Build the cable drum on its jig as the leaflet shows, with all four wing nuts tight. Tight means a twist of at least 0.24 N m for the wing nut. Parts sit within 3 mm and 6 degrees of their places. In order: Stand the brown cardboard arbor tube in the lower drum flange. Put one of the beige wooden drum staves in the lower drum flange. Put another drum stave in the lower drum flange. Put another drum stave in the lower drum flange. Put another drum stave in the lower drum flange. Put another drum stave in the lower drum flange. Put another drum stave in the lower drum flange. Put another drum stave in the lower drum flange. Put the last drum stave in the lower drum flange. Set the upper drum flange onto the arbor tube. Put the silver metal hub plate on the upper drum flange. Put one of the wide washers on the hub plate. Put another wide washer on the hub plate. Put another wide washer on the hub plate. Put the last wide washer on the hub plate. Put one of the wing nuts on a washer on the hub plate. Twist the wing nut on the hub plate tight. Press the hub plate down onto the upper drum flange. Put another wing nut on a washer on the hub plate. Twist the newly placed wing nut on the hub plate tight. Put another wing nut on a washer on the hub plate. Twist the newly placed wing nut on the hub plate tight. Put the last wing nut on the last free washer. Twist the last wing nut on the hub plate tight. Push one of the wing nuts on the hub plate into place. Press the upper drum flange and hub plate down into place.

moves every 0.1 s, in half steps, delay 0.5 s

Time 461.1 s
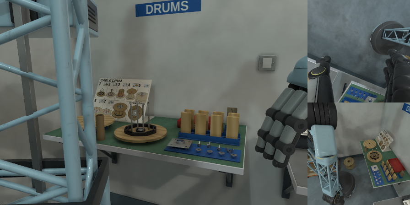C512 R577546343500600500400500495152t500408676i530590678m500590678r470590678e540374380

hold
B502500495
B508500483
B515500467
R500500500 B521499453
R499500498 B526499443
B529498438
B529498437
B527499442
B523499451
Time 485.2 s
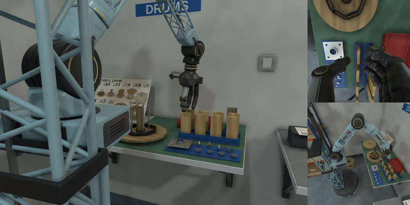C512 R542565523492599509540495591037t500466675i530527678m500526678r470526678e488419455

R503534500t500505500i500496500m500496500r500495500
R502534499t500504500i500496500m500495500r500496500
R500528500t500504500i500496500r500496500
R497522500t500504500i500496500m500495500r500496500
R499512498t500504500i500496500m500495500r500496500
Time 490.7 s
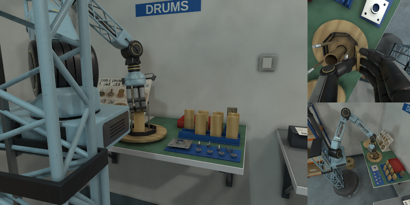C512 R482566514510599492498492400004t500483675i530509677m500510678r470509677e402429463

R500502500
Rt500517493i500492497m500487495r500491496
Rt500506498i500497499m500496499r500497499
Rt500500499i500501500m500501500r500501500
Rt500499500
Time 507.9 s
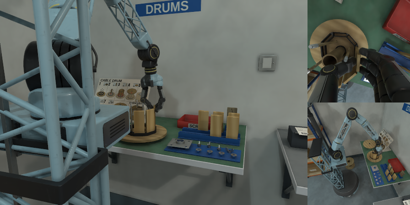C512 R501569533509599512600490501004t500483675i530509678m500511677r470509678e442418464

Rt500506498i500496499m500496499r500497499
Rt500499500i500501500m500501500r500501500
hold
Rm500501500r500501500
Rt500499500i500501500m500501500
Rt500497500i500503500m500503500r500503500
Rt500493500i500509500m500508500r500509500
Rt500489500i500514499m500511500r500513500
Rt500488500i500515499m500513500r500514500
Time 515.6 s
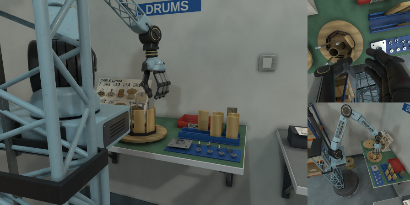C512 R504550520507600499584493446034t500470676i530527678m500528678r470528678e428414457

R599518520494422499500
R599520520496420498500
R600520519497416497500
R602520518496416495500
R592518518498424494500
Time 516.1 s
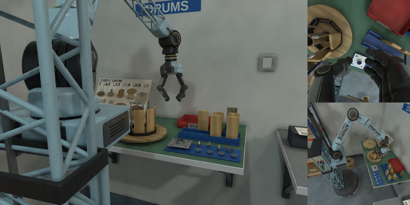C512 R527555525506600498599494511034t500470676i530527678m500528678r470528678e451417464

R578520516499436496500
R553522508500456497500
R529524504500476497500
R510516502500490497500
hold
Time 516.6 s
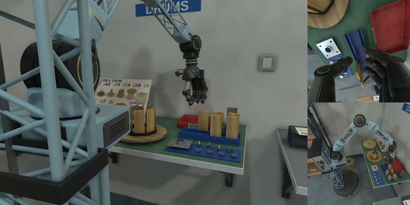C512 R552560529509600498569495572034t500470676i530527678m500528678r470528678e474425468

hold
hold
R498514501503500500500t500501500i500499500m500498500r500499500
R498528501t500505500i500495500m500494500r500495500
R500536500
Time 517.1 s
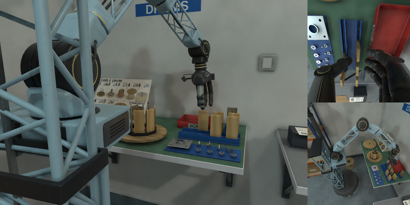C512 R565565532512599501538495592034t500470676i530527678m500528678r470528678e486430469

R500534500t500505500i500495500m500494500r500495500
R500526500t500505500i500495500m500494500r500495500
R500520500t500504500i500495500m500494500r500495500
R499514498t500504500i500495500m500494500r500495500
R499508498t500504500i500495500m500494500r500495500
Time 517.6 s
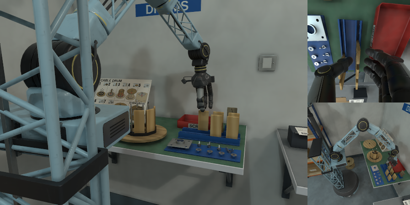C512 R565569532512599502538493592028t500472676i530525678m500524678r470525678e487431469

Rt500504500i500495500m500494499r500495500
Rt500504500i500495500m500494499r500495500
Rt500504500i500495500m500495500r500495500
Rt500499500i500495500m500499500r500495500
Ri500495500r500495500
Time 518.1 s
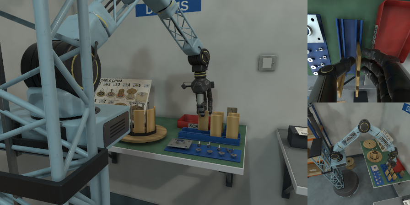C512 R565575532512599502538494592015t500478676i530518678m500516678r470519678e489434471

R500496500t500502500i500499500m500498499r500499500
R500478500t500512495i500497498m500493497r500497498
R497458503t500522491i500492496m500488496r500492496
R475442507500504500500t500527487i500488494m500485494r500488494
R447438517500510500500e445468493
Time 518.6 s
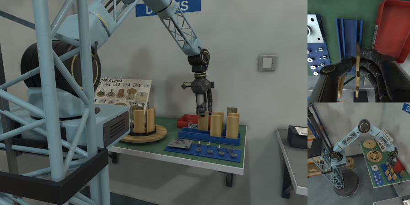C512 R565575532512599502538493592008t500481676i530511678m500512679r470511678e489434471

R417456529500514500500i500487494m500484493r500487494
R400480535500518500500
R394494535500518500500
R393494536502518499500
R393492536502520499500
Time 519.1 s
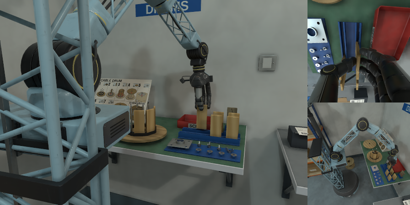C512 R563567533512599502539493592004t500483675i530510678m500511678r470510678e486430469

R393492536500520500500
R393492536500518500500
R394492532499518498500e421502508
R396496521499516498500e424502502
R402500510500514500500e435496493
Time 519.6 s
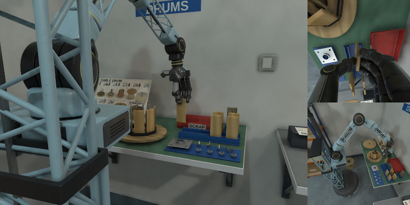C512 R534561543513599502555491583004t500484675i530510678m500511678r470510678e466425470

R430502493
R458502483500504500500
R480504485
hold
hold
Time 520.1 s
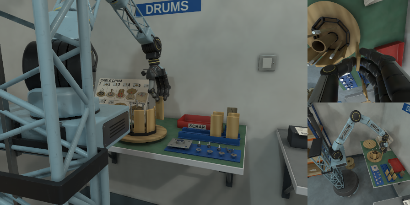C512 R505559550514599500568491573004t500484675i530510678m500511678r470510678e446424471

R500500500
R497502500
R495516497500498503500
R493530495500496503500
R498534494
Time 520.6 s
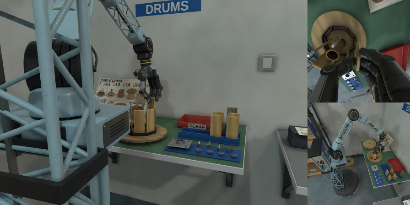C512 R497560548514599499570490571004t500484675i530510678m500511678r470510678e439423469

R497532497501500502500
R499530498501500502500
R502528499
R500516500
hold
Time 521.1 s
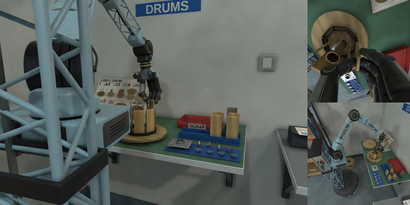C512 R496564547513599499569492572004t500484675i530510678m500511678r470510678e440423470

hold
Rt500524488m500483492r500488495
Rt500518492i500490496m500487495r500491497
Rt500506498i500497499m500496499r500497499
Rt500499500i500501500m500501500r500500499
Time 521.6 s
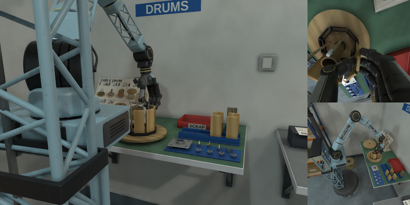C512 R496570547512599500569492572004t500484675i530510678m500511678r470510677e441426473

Rr500501500
Ri500501500m500501500
Rt500500499r500501500
Rt500497500i500503500m500503500r500503500
Rt500493500i500510500m500509500r500510500
Rt500488500i500514500m500513499r500512500
Rt500489500i500513500m500512499r500512500
Rt500493500r500508500
Rt500498500
R500496500
R497478503t500501500
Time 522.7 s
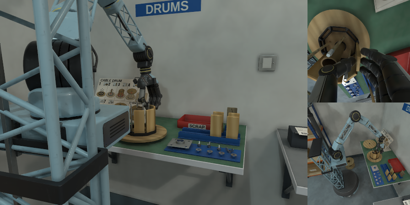C512 R496570547512599500569492572013t500479676i530515678m500516679r470515678e441426473

R493454504
R490422503500498500500
R497404500501494502500
R533418483504490505500
R572448465504488507500
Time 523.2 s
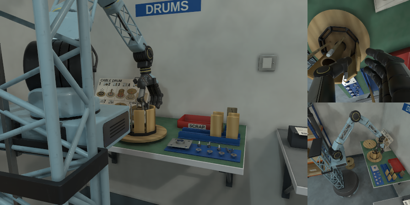C512 R496570547512599500569492572035t500469676i530527678m500527678r470527678e441426473

R600484455504486507500
R609508450504486507500e572492487
R609518447502488506500
R611522446502488506500
R611522446502488506500
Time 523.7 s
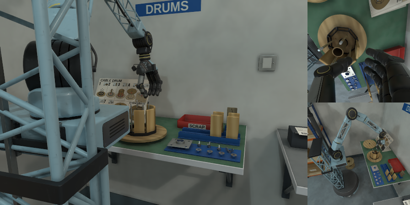C512 R496551546511599502566491575034t500470676i530528678m500528678r470527678e442417463

R612522447504488507500
R610520449505488506500
R612520447504488505500
R609520447502488506500
R608524448502488506500e582528493
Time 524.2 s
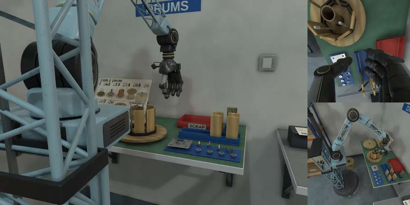C512 R525552533504600506557493582034t500470676i530528678m500528678r470527678e462414458

R604522451504488505500e577530494
R593522455502490506500
R567524468503494503500
R537526482501496502500
R512516493
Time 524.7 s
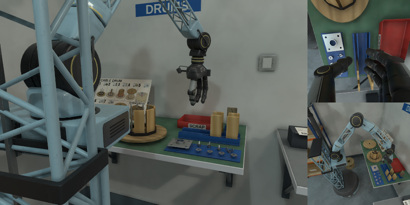C512 R555558519497600508547494588034t500470676i530528678m500528678r470527678e486418455

R502506499
hold
hold
R500512500t500501500i500498500m500499500r500499500
R500526500t500504500i500495500m500496500r500496500
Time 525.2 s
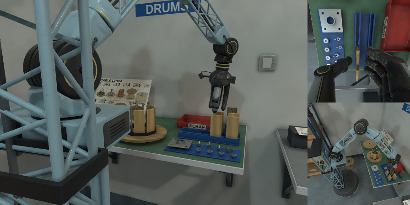C512 R575564509492599510540494591034t500470676i530528678m500528678r470528678e503426454

R500536500
R500534500t500504500i500495500m500496500r500496500
R499528498t500504500i500495500m500496500r500496500
R499520498t500504500i500495500m500496500r500496500
R500514500t500504500i500495500m500496500r500496500
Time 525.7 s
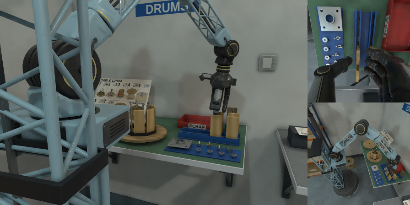C512 R576566509493599510540494592034t500470676i530527678m500528678r470527678e504426454

R500508500t500504500i500495500m500496500r500496500
Rt500504500i500495500m500496500r500496500
Rt500504500i500495500m500496500r500496500
Rt500504500i500495500m500496500r500496500
Rt500504500i500495500m500496500r500495500
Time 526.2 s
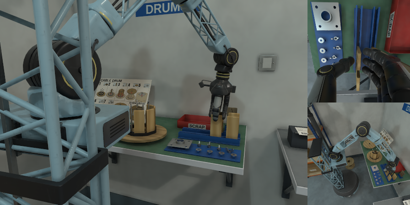C512 R576575509492599510540494592021t500476676i530519678m500521678r470521678e507430456

Rt500504500i500495500m500496500r500495500
R500496500t500499500i500499500m500496500r500495500
R500476500m500496500r500501500
R495452504500498500500t500506498i500496498m500499499r500498499
R471440518500496500500t500517493i500490496m500495497r500493496
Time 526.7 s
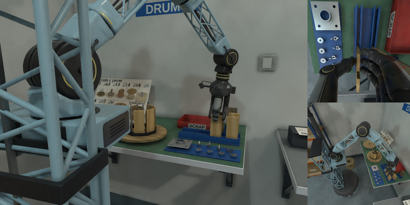C512 R576575509493599510540494592010t500482676i530512678m500515678r470515678e507431457

R442442537500494500500t500526488i500487494m500490495r500487494
R416464555500490500500t500526487i500486494m500488495r500486494
R404484563500488500500
R398496565500488500500t500524488m500488495e442488521
R397494566500488500500e444492523
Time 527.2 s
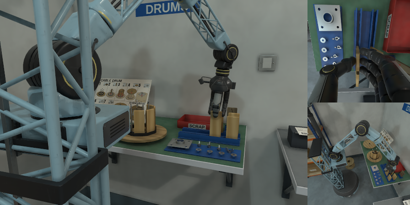C512 R575568509493599510539494592007t500482676i530510678m500512678r470513678e505428455

R397494566500486500500e448494519
R398496565501488502500e453496518
R398496565501488502500
R397494566503488500500
R398494565503488500500
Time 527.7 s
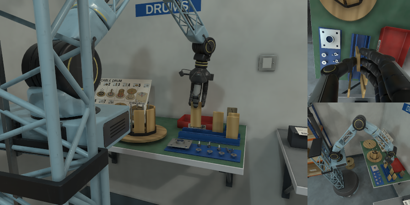C512 R551562525492599509530493595004t500485675i530509678m500512677r470512677e491421457

R398494565500488500500
R398496568500486500500
R398496568503486500500
R400496564503488500500e452512524
R402494557501488502500
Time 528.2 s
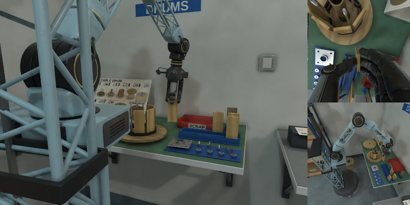C512 R526560541491599509519492598004t500485675i530509678m500512677r470512677e478420462

R408498521501490502500
R428502479502492499500
R461500452
R485502453501498502500
R501502473
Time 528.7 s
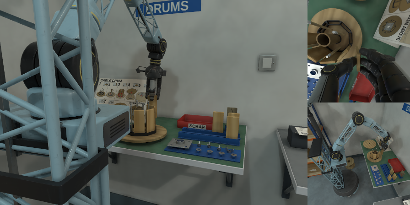C512 R495559561490599509506492599004t500485675i530509678m500512677r470512677e465423468

R504502489
R499500498
hold
hold
hold
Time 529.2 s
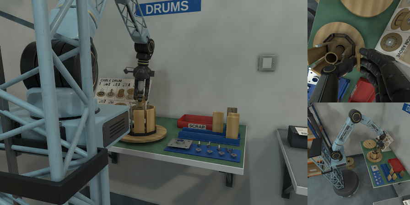C512 R482560554490599510501490600004t500485675i530509678m500512677r470512677e459418464

R502500499
hold
hold
hold
R501514494499504498500
R501528489499508498500
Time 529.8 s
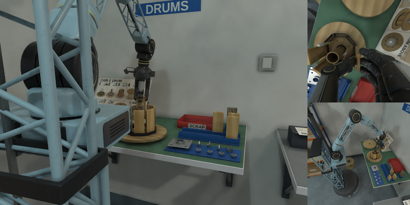C512 R482560554489599509501491600004t500485675i530509678m500512677r470512677e459418464

R501536492
R502534496500502500500
R500532497
R500526500
R500516500
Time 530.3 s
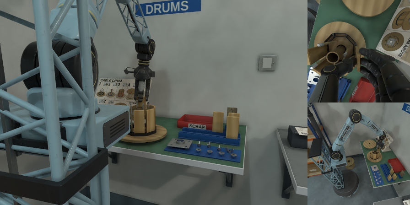C512 R483561553490599509502491600004t500485675i530509678m500512677r470512677e459418464

hold
hold
Rt500518492i500489495m500490496r500490496
Rt500506498i500496499m500497499r500496499
Rt500499500i500501500m500501500r500501500
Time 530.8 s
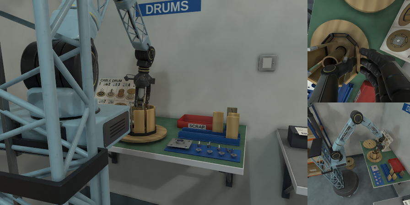C512 R483570552490599509505491600004t500485675i530509678m500512677r470512677e460422468

hold
Ri500501500m500501500r500501500
Rt500500499m500501500r500501500
Rt500497500i500503500m500503500r500503500
Rt500493500i500509500m500507500r500508500
Rt500488500i500515499m500510500r500511500
Rt500489500i500514499m500511500r500511500
Rt500493500i500508500
Rt500498500
R502496499
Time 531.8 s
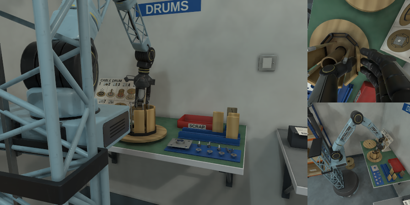C512 R483570552490599509505491600010t500482675i530512678m500515678r470515678e460422468

R505474496
R509448495
R511414494499504498500
R518396493499506496500e476458452
R554418484498510494500e491470464
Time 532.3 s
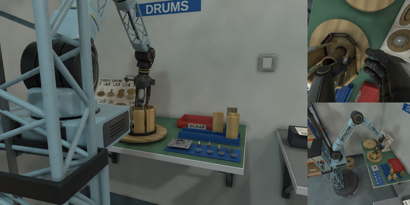C512 R483570552490599509505491600033t500470675i530527678m500527678r470527678e460422468

R598458474498514494500e516488482
R625494470498514494500
R627512466496512493500
R623518464496512493500
R624522466498512491500
